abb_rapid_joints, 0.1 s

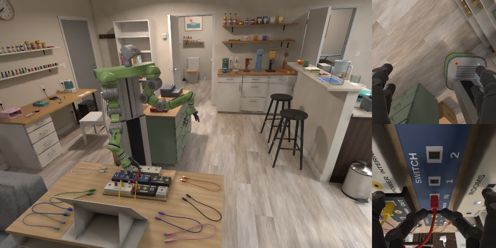R joints 23 -9 51 57 61 -105 -121, 562 -275 859, 37 34 -86, -69 73 0, 126, tips 18 -84 142, 18 83 143, -18 19 146, -18 -18 146. L joints 34 -40 94 63 70 -160 127, 362 385 982, 0 0 -100, 0 -100 0, 126, tips 18 74 147, 18 -74 147, -18 -74 147, -18 74 147. Torso joints 740. Base. Camera 1707 -677 1775, -73 54 -43, 61 79 -4
T_ROB_R: MoveAbsJ [22.9,-8.8,51.3,57.3,60.6,-105.1,-121.5], vmax, fine, tool0;
T_ROB_R: g_MoveTo 126.1;
T_ROB_R: Set_thumb [18.4,-83.9,142.1];
T_ROB_R: Set_index [18.4,82.8,142.9];
T_ROB_R: Set_middle [-18.4,18.7,146.1];
T_ROB_R: Set_ring [-18.4,-18.5,146.3];
T_ROB_L: MoveAbsJ [33.8,-40.0,94.1,62.9,70.4,-159.8,126.6], vmax, fine, tool0;
T_ROB_L: g_MoveTo 126.1;
T_ROB_L: Set_thumb [18.4,74.0,146.6];
T_ROB_L: Set_index [18.4,-74.1,146.5];
T_ROB_L: Set_middle [-18.4,-74.1,146.5];
T_ROB_L: Set_ring [-18.4,74.1,146.5];
Set_torso [739.9];
Set_base [0.0,0.0,0.0];

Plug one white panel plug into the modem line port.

T_ROB_R: MoveAbsJ [24.9,-11.5,56.1,59.2,64.0,-111.2,-118.4], vmax, fine, tool0;
T_ROB_R: Set_thumb [18.4,-83.0,142.1];
T_ROB_R: Set_index [18.4,82.1,142.5];
T_ROB_R: Set_middle [-18.4,18.8,146.4];
T_ROB_R: Set_ring [-18.4,-18.3,146.3];
Set_base [0.3,0.1,0.0];
